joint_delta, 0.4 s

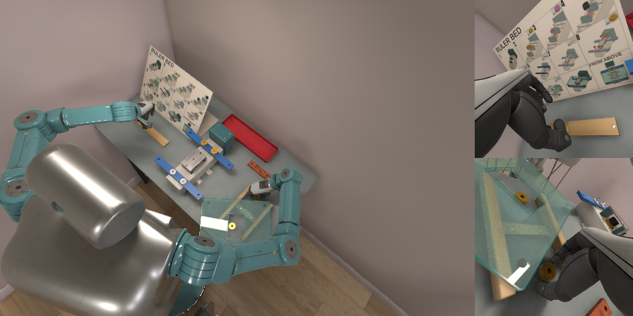R joints 35 50 -31 77 92 -91 -98, 412 -351 17, -1 0 -100, -28 96 0, 25, tips 15 19 124, 15 74 125, 6 43 74. L joints 75 43 -77 109 40 -81 72, 541 185 151, 0 0 -100, -99 -11 0, 21, tips 17 -22 106, 17 -72 107, 6 -43 74. Torso joints 319. Base. Camera 19 -303 1120, 44 7 -90, 30 -95 7

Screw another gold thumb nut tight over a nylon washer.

R500500500500500500500492t500506500i500494500m500500500 L500500500500500500500501t500500500i500500500m500500500 B500500500
